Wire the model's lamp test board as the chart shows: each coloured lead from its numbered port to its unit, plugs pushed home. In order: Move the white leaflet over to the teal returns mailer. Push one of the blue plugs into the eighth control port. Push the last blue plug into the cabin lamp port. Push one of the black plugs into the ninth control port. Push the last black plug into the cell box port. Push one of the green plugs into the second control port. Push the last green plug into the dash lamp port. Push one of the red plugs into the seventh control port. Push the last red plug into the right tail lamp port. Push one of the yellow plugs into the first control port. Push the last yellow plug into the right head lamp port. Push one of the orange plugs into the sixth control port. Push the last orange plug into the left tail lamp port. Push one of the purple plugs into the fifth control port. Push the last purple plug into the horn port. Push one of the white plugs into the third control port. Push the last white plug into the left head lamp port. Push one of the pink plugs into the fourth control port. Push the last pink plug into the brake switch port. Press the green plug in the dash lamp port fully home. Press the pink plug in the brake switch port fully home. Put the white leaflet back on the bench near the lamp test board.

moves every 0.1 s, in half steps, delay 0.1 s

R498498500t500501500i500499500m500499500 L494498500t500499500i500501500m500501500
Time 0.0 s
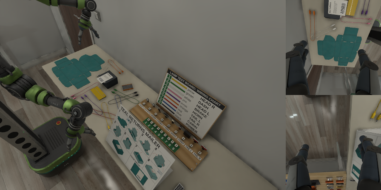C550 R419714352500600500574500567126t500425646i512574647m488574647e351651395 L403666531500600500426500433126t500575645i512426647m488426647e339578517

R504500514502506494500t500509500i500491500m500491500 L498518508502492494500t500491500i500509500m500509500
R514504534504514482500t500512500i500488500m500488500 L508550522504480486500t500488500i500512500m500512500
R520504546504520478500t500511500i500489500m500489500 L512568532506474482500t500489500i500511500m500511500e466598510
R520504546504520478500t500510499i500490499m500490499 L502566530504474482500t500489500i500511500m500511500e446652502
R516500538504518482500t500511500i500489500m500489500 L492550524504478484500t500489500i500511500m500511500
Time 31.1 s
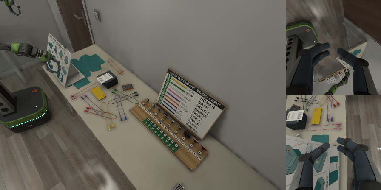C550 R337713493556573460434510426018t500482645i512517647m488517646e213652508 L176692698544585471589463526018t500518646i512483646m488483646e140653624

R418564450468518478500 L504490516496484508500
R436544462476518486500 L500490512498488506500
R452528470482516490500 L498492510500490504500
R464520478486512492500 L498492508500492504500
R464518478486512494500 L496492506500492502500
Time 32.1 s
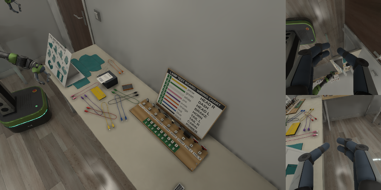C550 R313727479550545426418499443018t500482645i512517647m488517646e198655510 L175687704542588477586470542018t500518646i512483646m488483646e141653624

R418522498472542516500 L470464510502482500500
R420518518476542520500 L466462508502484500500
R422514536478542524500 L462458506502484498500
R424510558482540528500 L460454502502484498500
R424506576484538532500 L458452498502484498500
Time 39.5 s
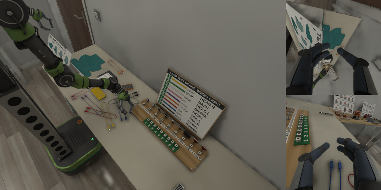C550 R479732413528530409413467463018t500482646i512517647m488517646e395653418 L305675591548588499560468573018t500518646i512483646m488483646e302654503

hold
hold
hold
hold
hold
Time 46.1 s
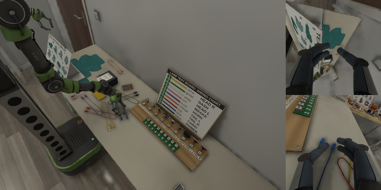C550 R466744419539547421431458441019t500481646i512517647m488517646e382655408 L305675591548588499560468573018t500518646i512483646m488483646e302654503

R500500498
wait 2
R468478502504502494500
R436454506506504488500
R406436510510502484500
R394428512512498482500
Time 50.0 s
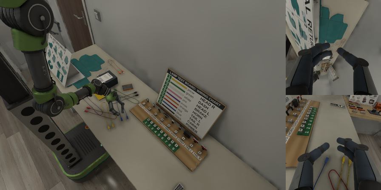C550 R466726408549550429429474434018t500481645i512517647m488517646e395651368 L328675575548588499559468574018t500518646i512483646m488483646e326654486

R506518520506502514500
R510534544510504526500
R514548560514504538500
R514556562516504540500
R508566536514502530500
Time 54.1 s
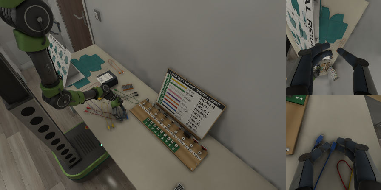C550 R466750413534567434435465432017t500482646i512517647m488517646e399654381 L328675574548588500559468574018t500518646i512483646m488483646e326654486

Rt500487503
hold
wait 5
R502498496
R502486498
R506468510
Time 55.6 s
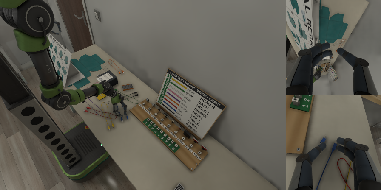C550 R468743416533567433435465433025t500474647i512517647m488517646e399654380 L328675574548588500559468574018t500518646i512483646m488483646e326654486

hold
hold
Rt500501500
R498500496
R498500496500498500500
hold
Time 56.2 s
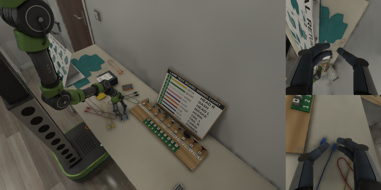C550 R468743416533567433435465433018t500481646i512517647m488517646e399654380 L328675574548588500559468574018t500518646i512483646m488483646e326654486

hold
hold
R498496496498502500500 L520504498506514498500
R496490492496502502500 L542508498512528498500
R494486490494502502500 L560514498518540496500
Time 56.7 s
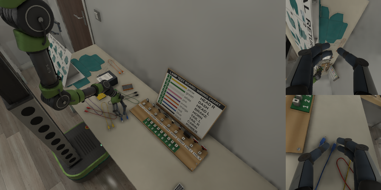C550 R467742416533567433435464433018t500482646i512517647m488517646e399654379 L329675574548587499561467572018t500518646i512483646m488483646e326654486

R492486488494502502500 L568516496522544496500
R492486488494502502500 L570518494522544494500
R490486488494502500500 L572516490524544494500
R490486488492500500500 L574518488522544492500
R490486488492500502500 L576518486524544492500
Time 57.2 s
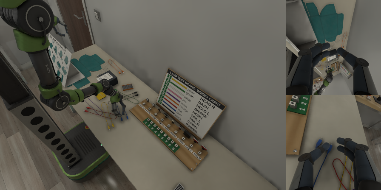C550 R466740414531564430435461435018t500482646i512517647m488517646e398653378 L343678574550587497577457546018t500518646i512483646m488483646e327654487

R488486488492500502500 L576520484524544492500
R488488488492500502500 L578522482524544490500
R486488488492498502500 L578524480524542490500
R486488488492496502500 L580524478524542490500
R486488490492496502500 L580524476524542490500
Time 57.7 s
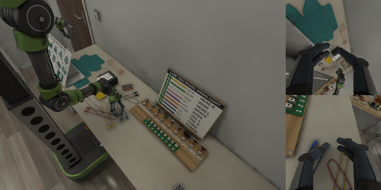C550 R464737412531560427436457437018t500482646i512517647m488517646e398653377 L358683571554584495584447514018t500518646i512483646m488483646e329654487

R486488488492496502500 L582524472524542488500
R486488490492496502500 L582524470524542488500
R484488490492496502500 L582526468524542486500
R484488490492494502500 L582526464524542486500
R484488488492494502500 L580526462524542486500
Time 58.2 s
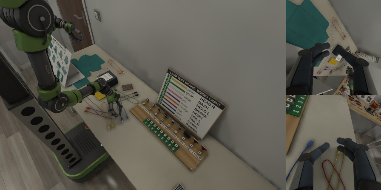C550 R461735410533557424438452437018t500482646i512517647m488517646e397653374 L374688566558581493579442481018t500518646i512483646m488483646e331654487

R484488488490494502500 L580526460526542486500
R484488490490494500500 L580526458526542486500
R484488490492492500500 L580526458526540486500
R484488490492492500500 L578526456526540486500
R484488490492492502500 L578526454526540486500
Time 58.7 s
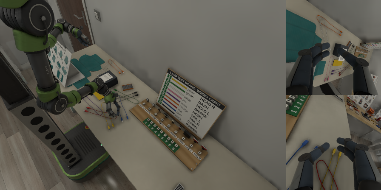C550 R458732409536552423442448438018t500482646i512517647m488517646e398652372 L391693559563577490564441451018t500518646i512483646m488483646e333654488

R484490490492492502500 L576526452526540486500
R484490490492494502500 L574526452526540484500
R484490490492494502500 L572526452526540484500
R486488492492494500500 L572524452526540484500
R486488492492492500500 L572524452526540486500
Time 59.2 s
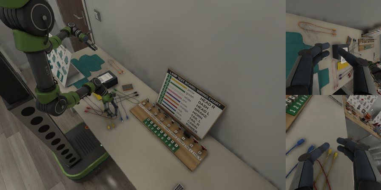C550 R455730407539549422445444438018t500482646i512517647m488517646e398651369 L406699550567573485542447426018t500518646i512483646m488483646e336653489

R486488492494492500500 L570522452526540486500
R486488492494492502500 L568522452526540484500
R486490490494494502500 L566520452526540484500
R486490492494494502500 L564520452528540484500
R486490492494494500500 L562518452528540484500
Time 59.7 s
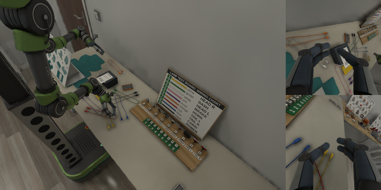C550 R453728406543545422449441438018t500482646i512517647m488517646e399651366 L420703541569569480514459410018t500518646i512483646m488483646e341652492

R486488492494494500500 L562518450528540484500
R486488492494496500500 L560516450526540484500
R486490492494496500500 L558518450526538484500
R486490492496496500500 L556518450526538484500
R488490492496496500500 L554516448526540484500
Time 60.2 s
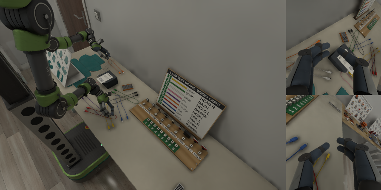C550 R450726405546542422451438438018t500482646i512517647m488517646e400650363 L432707531570566474486477404018t500518646i512483646m488483646e347651495

R488490492496496500500 L552516446526540486500
R488490492496496500500 L550516446526540486500
R488490490496496500500 L548518446526540484500
R488490490496496500500 L544518444526540484500
R488490490496496500500 L542518442526540484500
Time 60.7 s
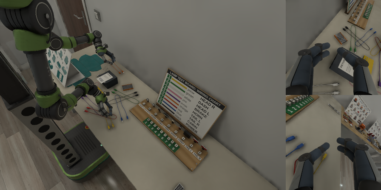C550 R448724403548540422453437438018t500482646i512517647m488517646e402649361 L442711521569564466459497409018t500518646i512483646m488483646e354649497

R488490492496496500500 L538520440524540486500
R488490490496496500500 L534520438524542486500
R488490490496496500500 L530522438524542486500
R490490490496496500500 L526522436524542486500
R490490490 L522524436524542486500
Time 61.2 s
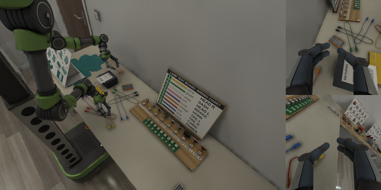C550 R446722401550538423455435439018t500482646i512517647m488517646e404648358 L450715509564564458436516425018t500518646i512483646m488483646e360647496

R490490490498496500500 L518526434522542486500
R490492490498496500500 L512526436520542486500
R492494492 L506520452516530490500
hold
L500504490
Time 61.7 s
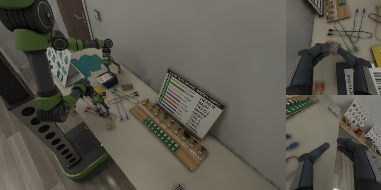C550 R445721400552537423457434438018t500482646i512517647m488517646e405647356 L453720498558565451421531447018t500518646i512483646m488483646e365646494

hold
hold
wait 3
R496498500
hold
hold
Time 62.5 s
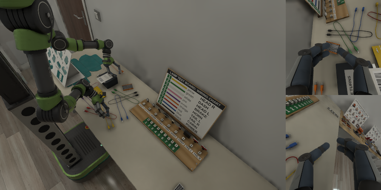C550 R445720400552537423457434439018t500482646i512517647m488517646e406647356 L453721497558565451420532449018t500518646i512483646m488483646e366646493

R496500500
hold
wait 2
B500500499
B500498493
B501496480
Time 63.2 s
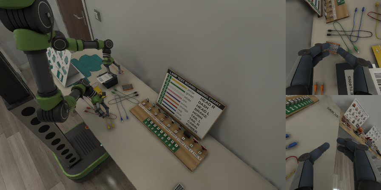C550 R444720399552537423457434439018t500482646i512517647m488517646e406647356 L453721497558565451420532449018t500518646i512483646m488483646e366646493

B502492464
B502489450
B502486439
B503484430
B503483425
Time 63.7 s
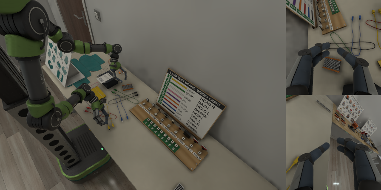C550 R444720382539537416447434447018t500482646i512517647m488517646e400647347 L468721477549565442413532462018t500518646i512483646m488483646e379646488

B503483423
B503483424
B503484429
B502486437
B502488448
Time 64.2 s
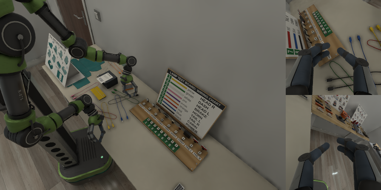C550 R438721354516537409435434462018t500482646i512517647m488517646e386647331 L486721439533565432406532486018t500518646i512483646m488483646e403646473

B502491461
B501495476
hold
hold
hold
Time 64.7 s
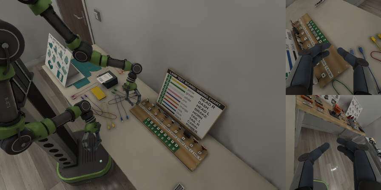C550 R434721344507537407432434468018t500482646i512517647m488517646e378647326 L490721424526566429405532495018t500518646i512483646m488483646e412646465

hold
hold
hold
R498506500e500506500 L498506500e500506500
R498520500e500522500 L498520500e500520500
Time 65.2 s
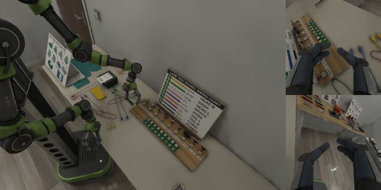C550 R434721345507537407432434468018t500482646i512517647m488517646e378647326 L490721424526565429405532495018t500518646i512483646m488483646e412646465

R498540502e500540502 L498540502e502538500
R498556502e500554502 L498556502e504550500
R498562502e502560504 L498562500e504556500
R498560500e500558502 L498560500e502558500
R498546500e498554498 L498546500e498556500
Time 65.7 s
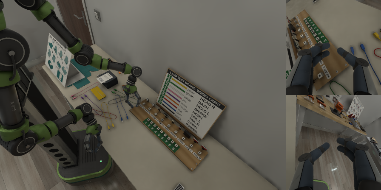C550 R433729345507537407432434469018t500482646i512517647m488517646e378654326 L490730425526565429405532495018t500518646i512483646m488483646e412653465

R498528500
hold
hold
hold
L458506496490504496500
L420510492482510490500
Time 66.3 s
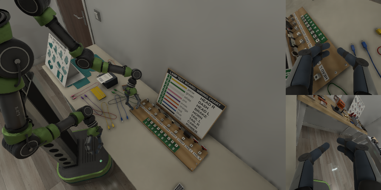C550 R433734345507537407432434468018t500482646i512517647m488517646e378661326 L490734425526565429405532495018t500518646i512483646m488483646e412660465

L382516488476514488500
L370514486476518484500
L366514484476520486500
L376516482478520486500
L418534476
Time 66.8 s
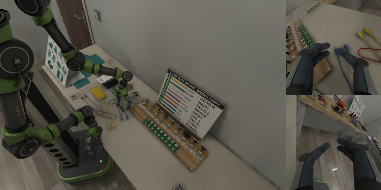C550 R433734345507537407432434469018t500482646i512517647m488517646e378661326 L470736422523554419408539499018t500518646i512483646m488483646e394666465

L464548472
L494544476
L504528486
hold
hold
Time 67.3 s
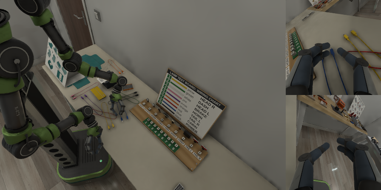C550 R434734345507537407432434468018t500482646i512517647m488517646e378661326 L461743417520547414409542502018t500518646i512483646m488483646e391667465

hold
hold
hold
L508516490500502500500
L518532480
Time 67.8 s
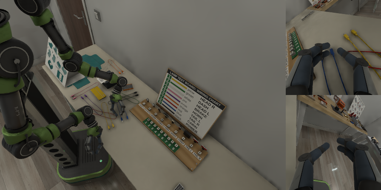C550 R433734345507537407432434468018t500482646i512517647m488517646e378661326 L461744417520547414409542502018t500518646i512483646m488483646e391667465

L522538474
L522532474
L514524482
L506518490
L500516498
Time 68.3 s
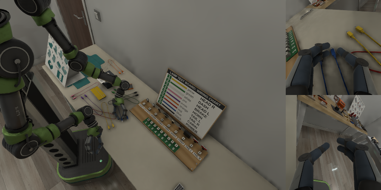C550 R434734345507537407432434468018t500482646i512517647m488517646e378661326 L465750413519547414409542503018t500518646i512483646m488483646e401664464

L498514500
hold
hold
Lt500506502
hold
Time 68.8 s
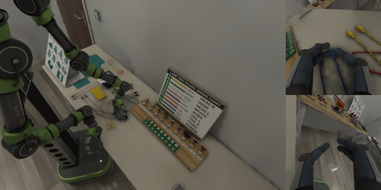C550 R433734345507537407432434468018t500482646i512517647m488517646e378661326 L465751412519546413409542503014t500514644i512483646m488483646e404663463

Lt500508503
L502510502t500508503
Lt500509503
L502508502t500510503
Lt500511503
hold
Lt500511504
Lt500511504
Lt500511504
Lt500512503
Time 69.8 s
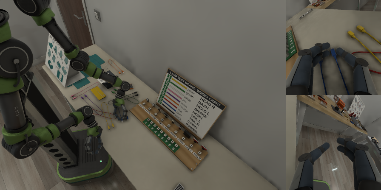C550 R433734345507537407432434468018t500482646i512517647m488517646e378661326 L465750413519546413409542502016t500517645i512483646m488483646e404663463

Lt500512503
L498510500
L498508500t500512503
Lt500513503
L498508500
hold
Lt500512503
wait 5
L496508500
L496500500
L492488502
L480470516t500511503
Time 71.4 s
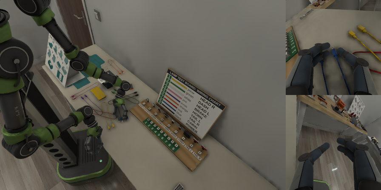C550 R433734345507537407432434469018t500482646i512517647m488517646e378661326 L466750413520547414409542502019t500520646i512483646m488483646e403663463

L466456530
L468458532t500501500
Lt500492498
Lt500490497
hold
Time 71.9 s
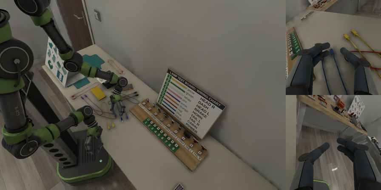C550 R433734345507537407432434469018t500482646i512517647m488517646e378661326 L461744417520547414409542503024t500525647i512483646m488483646e392667465

hold
hold
Lt500499500
hold
hold
L498500502
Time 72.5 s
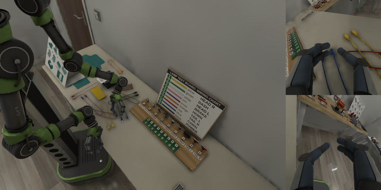C550 R434734345507537407432434469018t500482646i512517647m488517646e378661326 L461744417520547414409542503018t500519646i512483646m488483646e392667465

hold
hold
L500500500
hold
hold
L500500500
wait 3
L524484492498500494500
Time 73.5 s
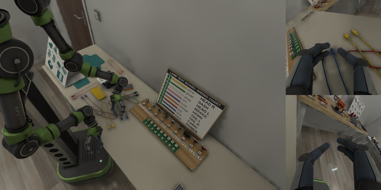C550 R434734345507537407432434468018t500482646i512517647m488517646e378661326 L462744417520547414409542503018t500519646i512483646m488483646e392666465

L550470484498502490500
L574456478500504484500
L582452476502506482500
L584450476504504482500
L578452476504504484500
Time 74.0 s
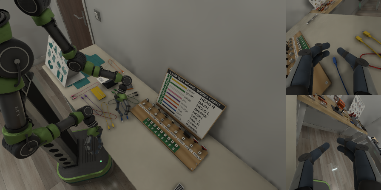C550 R434734345507537407432434468018t500482646i512517647m488517646e378661326 L473738414521546414413549505018t500519646i512483646m488483646e398665464

L556464482502502488500
L532478490
L510492496
hold
hold
